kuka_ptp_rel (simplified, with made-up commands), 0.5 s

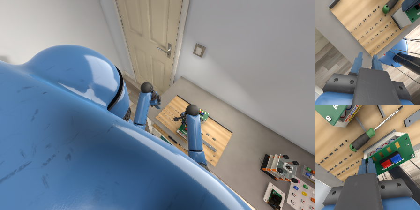R joints -40 13 89 0 -103 65, 415 65 95, 0 0 -100, -43 -90 0, 8. L joints 28 -9 124 20 -110 -72, 377 293 155, 20 -26 -95, -78 -62 0, 30. Torso joints 766. Base. Camera 79 43 874, 36 32 -88, 66 -75 0

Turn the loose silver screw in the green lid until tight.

R: PTP_REL {A1 0.03, A2 -0.03, A3 0.04, A4 0.03, A5 -0.01, A6 64.40}
R: GRIP(0.0)
